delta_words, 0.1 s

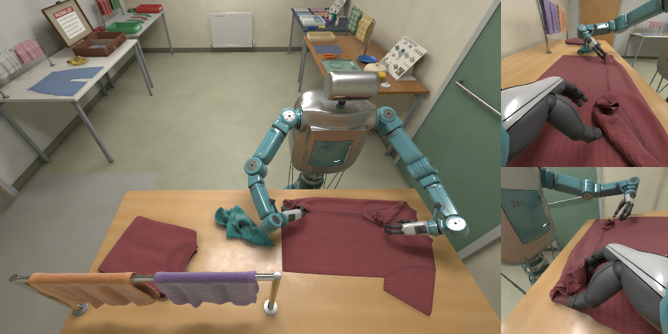R 198 954 638, 7 63 77, 100 0 -9, 64, tips 15 7 125, 21 86 126, 4 86 126. L 651 943 541, -24 75 61, 93 -1 37, 61, tips 15 -9 125, 21 -85 126, 4 -85 126. Base. Camera 1793, 0 72 70, 100 1 0

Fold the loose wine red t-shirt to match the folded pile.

R left 2 up 10 near 15 tipnear 7 cw 1 tipleft 1 open 6t500498500i500502500m500502500 L right 1 up 9 near 11 tipnear 5 ccw 1 tipright 2 open 7t500503500i500498500m500497500 B500500500
